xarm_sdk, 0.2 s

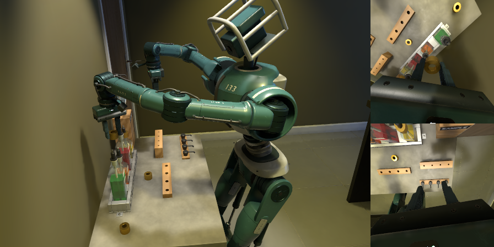R 340 -344 330, 0 0 -100, 1 -100 0, 46. L 558 -39 297, 1 0 -100, 93 37 0, 35. Base. Camera 516 990 821, -21 -87 -45, -97 25 -3
right.set_servo_cartesian([340.4, -344.1, 329.8, 179.8, 0.2, 0.3])
right.set_gripper_position(355)
left.set_servo_cartesian([558.3, -38.5, 296.9, 179.8, 0.4, 111.8])
left.set_gripper_position(269)
base.move(0.0, 0.0, 0.0)

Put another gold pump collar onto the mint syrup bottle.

right.set_servo_cartesian([340.5, -343.9, 329.8, 179.7, 0.2, 0.3])
left.set_servo_cartesian([564.8, 4.2, 311.7, 180.2, -0.1, 113.0])
left.set_gripper_position(184)
